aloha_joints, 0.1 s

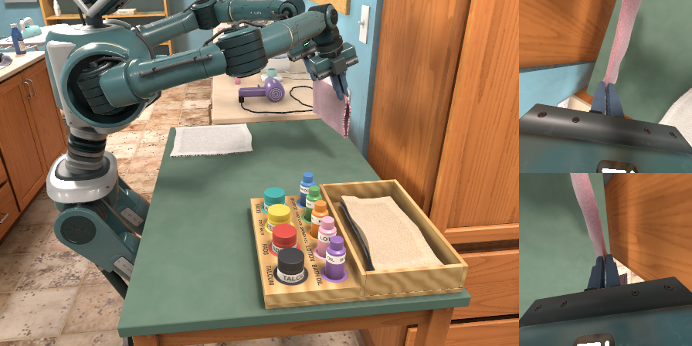R joints 107 27 -98 69 -87 77 -46, 634 -158 203, 35 6 -93, 94 -4 35, 5. L joints 107 11 -101 59 -83 75 -44, 639 49 203, 35 -9 -93, -94 1 -35, 5. Torso joints 374. Base. Camera 148 -1160 522, 22 87 -45, 97 -25 -2
[1.873, 0.195, -1.763, 1.022, -1.452, 1.305, -0.766, 0.04, 1.862, 0.475, -1.717, 1.206, -1.521, 1.344, -0.809, 0.04, 0.374, 0.000, 0.000, 0.000]

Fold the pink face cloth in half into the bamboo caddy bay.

[1.880, 0.116, -1.768, 0.967, -1.477, 1.294, -0.693, 0.04, 1.857, 0.522, -1.704, 1.179, -1.530, 1.319, -0.926, 0.04, 0.374, 0.000, 0.000, 0.000]
